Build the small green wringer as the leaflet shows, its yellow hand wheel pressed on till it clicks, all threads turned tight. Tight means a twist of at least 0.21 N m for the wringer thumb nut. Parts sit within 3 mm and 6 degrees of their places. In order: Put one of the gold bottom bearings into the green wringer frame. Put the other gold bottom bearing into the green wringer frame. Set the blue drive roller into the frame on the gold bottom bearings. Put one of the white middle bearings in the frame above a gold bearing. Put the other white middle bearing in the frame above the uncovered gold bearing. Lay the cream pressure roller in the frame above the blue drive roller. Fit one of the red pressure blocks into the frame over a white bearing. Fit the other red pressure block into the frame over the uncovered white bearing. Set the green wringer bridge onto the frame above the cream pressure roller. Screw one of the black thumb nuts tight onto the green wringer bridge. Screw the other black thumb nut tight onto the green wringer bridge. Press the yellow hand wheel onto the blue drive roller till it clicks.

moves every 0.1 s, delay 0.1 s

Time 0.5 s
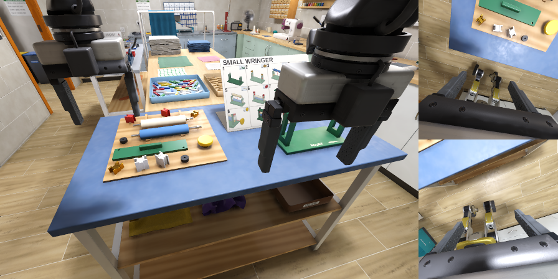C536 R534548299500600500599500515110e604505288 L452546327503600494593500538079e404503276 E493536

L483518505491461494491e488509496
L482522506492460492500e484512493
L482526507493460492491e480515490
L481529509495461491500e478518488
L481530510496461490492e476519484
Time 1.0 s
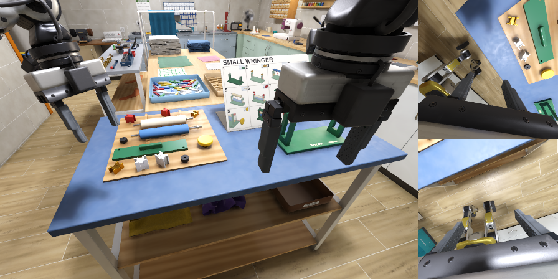C536 R534548299500600500599500515110e604505288 L443557329523597489544500590061e398509273 E493536

L481531511498461489500e476520482
L481532512499461489490e476519479
L480533514501460490500
L480534515502460490500
L480535515504461490500
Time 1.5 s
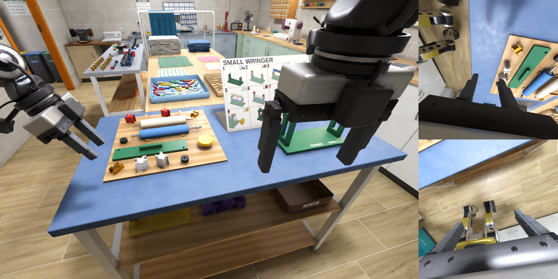C536 R534548299500600500599500515110e604505288 L432574336542590512473500596043e386519263 E493536

L480534516506461491500
L481533517507461492500
L483532518507462493497e495505491
L488526516507467494497e499501498
L494517513506475496500e500503501
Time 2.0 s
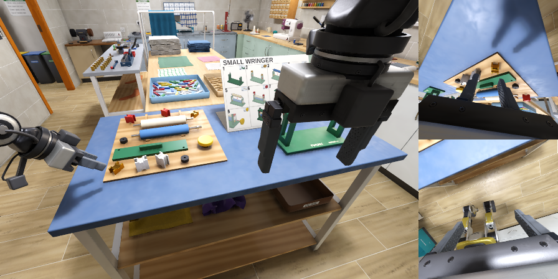C536 R534548299500600500599500515110e605505288 L422592344533580550417500556040e379527253 E493536

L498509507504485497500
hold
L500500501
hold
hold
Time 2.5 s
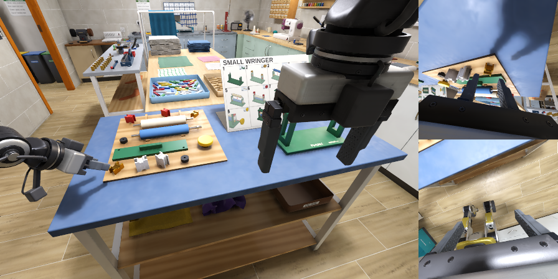C536 R534548299500600500599500515110e604505288 L421596347526577559408500540040e379528253 E493536

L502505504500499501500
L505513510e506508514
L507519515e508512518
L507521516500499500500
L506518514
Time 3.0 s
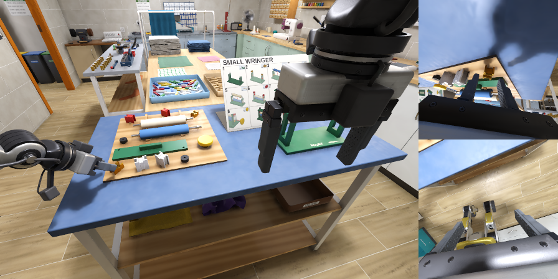C536 R534548299500600500599500515110e604505288 L423601352525577559408500539040e381530258 E493536

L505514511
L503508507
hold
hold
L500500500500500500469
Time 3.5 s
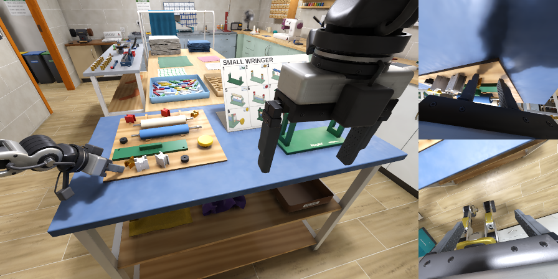C536 R534548299500600500599500515110e604505288 L425607356524577559408500538040e384533264 E493536

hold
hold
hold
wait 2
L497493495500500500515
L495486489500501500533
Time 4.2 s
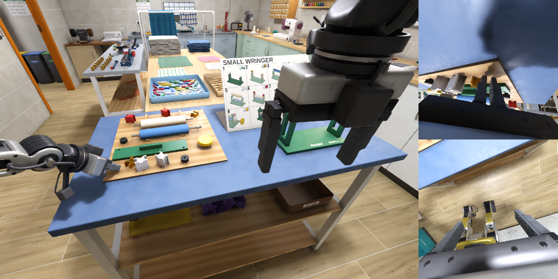C536 R534548299500600500599500515110e604505288 L425607355524577559408500538008e384533264 E493536

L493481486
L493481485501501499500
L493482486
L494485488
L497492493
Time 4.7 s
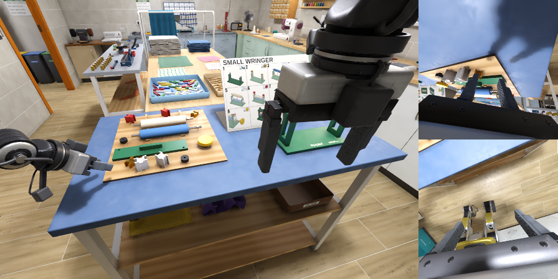C536 R534548299500600500599500515110e604505288 L421597348526576560408500539041e379531255 E493536

hold
L500500500
L500500500
L502499500500500500489
L509494502500501500500
L517489506499501501500
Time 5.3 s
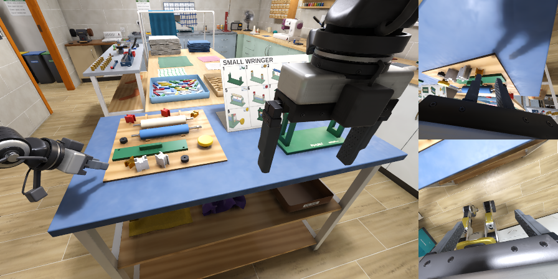C536 R534548299500600500599500515110e604505288 L422595347526576560408500539030e378530252 E493536

L521496511499501501497
L520507513e512498522
L512509508500501500500e508498514
hold
hold
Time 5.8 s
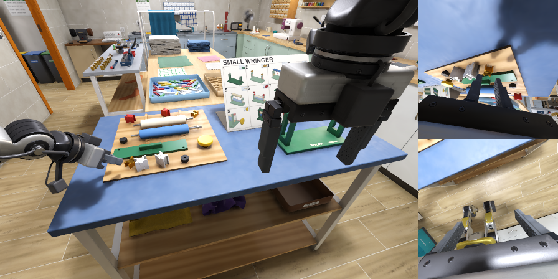C536 R534548299500600500599500515110e604505288 L430595352526577558409500541027e382528260 E493536

hold
L500501500
L501502502
L501504503
L501504504500499499500
L501504503
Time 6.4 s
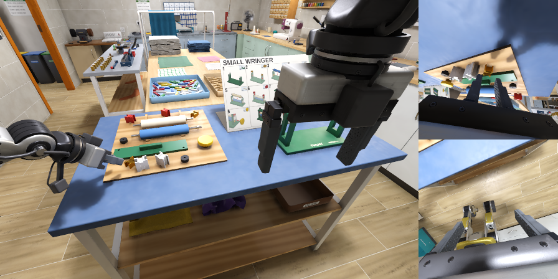C536 R534548299500600500599500515110e604505288 L430596352526577558409500541027e383529261 E493536

L502504503
L502504504
L502505504
L501505503
L501505503
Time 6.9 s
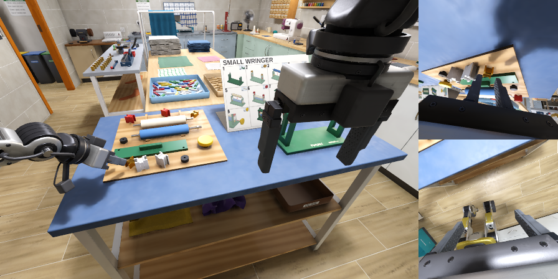C536 R534548299500600500599500515110e604505288 L431599354526577559409500540027e384530263 E493536

L502504504
L502504504
L501504503
L501504503
L502504503
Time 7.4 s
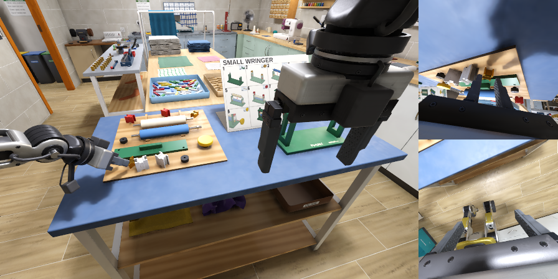C536 R534548299500600500599500515110e604505288 L432601356526577559409500540027e385531265 E493536

L502505503
L502505503
L501504504
L501504504
L502505503
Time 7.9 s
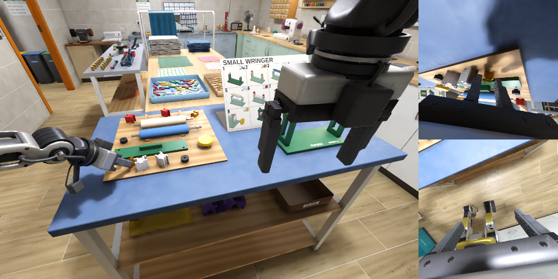C536 R534548299500600500599500515110e604505288 L432603358526577559409500540027e386532267 E493536

L502505503
L501504504
L501504504
L502504503
L502504503
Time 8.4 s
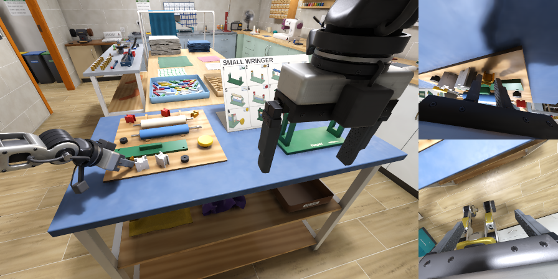C536 R534548299500600500599500515110e604505288 L433606360526577559409500540027e388533270 E493536

hold
hold
hold
L500500500500500500482
L500500500
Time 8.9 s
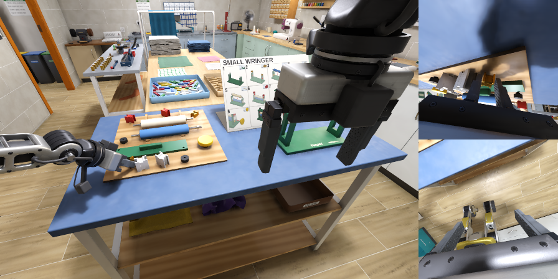C536 R534548299500600500599500515110e604505288 L434607360526577559409500540027e389534271 E493536

hold
hold
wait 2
L500487500
L500473500
L500459500500497500500e497480494
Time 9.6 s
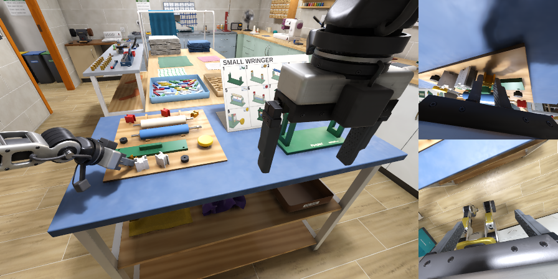C536 R534548299500600500599500515110e605505288 L434603360526577559409500540023e388533270 E493536

L502455500500493500500
L509461500500485500500
L516471500500477500500
L521476500500472501500
L529477500500466500500
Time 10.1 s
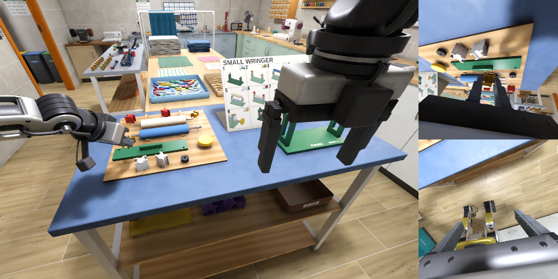C536 R534548299500600500599500515110e604505288 L438584360510577563401500516023e390523270 E493536

L537479499500462500500
L542482497501460500500
L544485496501459500500
L545487494500460500500
L544489493500463500500
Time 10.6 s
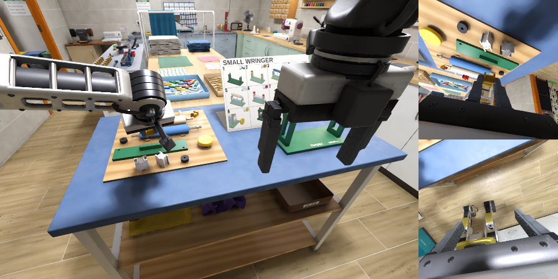C536 R534548299500600500599500515110e604505288 L459574360466577555415500448023e415515288 E493536

L536492493500471500500
L526496495500480500500
L513498498
L504500499501498500500
hold
